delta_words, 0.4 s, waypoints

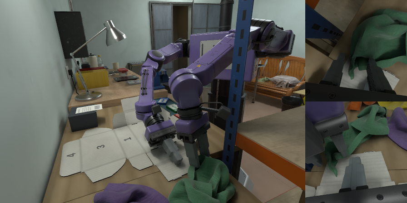R 53 319 388, 43 45 -78, -87 0 -49, 0. L 116 312 382, 17 97 -17, -71 0 -70, 46. Base. Camera 340, -2 33 94, 100 6 0

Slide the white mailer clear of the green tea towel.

R down 11 away 1 tipaway 1 open 1 L down 7 tipaway 0 B500500500
